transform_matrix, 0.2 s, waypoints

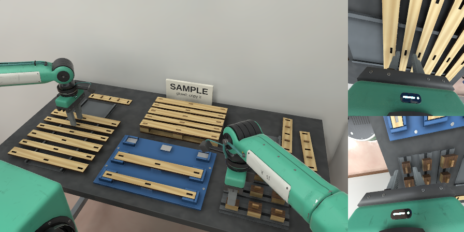R 489 -368 62, -1 0 -100, 99 12 -1, 39. L 615 275 42, 1 0 -100, -99 -11 -1, 34. Base. Camera -54 -440 731, 73 33 -60, 40 -91 -1
right matrix: -0.117 0.993 -0.012 0.489 0.993 0.117 0.002 -0.368 0.004 -0.011 -1.000 0.062; gripper: 0.039
left matrix: 0.111 -0.994 0.006 0.615 -0.994 -0.111 -0.002 0.275 0.003 -0.005 -1.000 0.042; gripper: 0.034
base: 0.000 0.000 0.000

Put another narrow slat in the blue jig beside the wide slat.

left matrix: 0.111 -0.994 0.006 0.615 -0.994 -0.112 -0.002 0.275 0.003 -0.005 -1.000 0.034
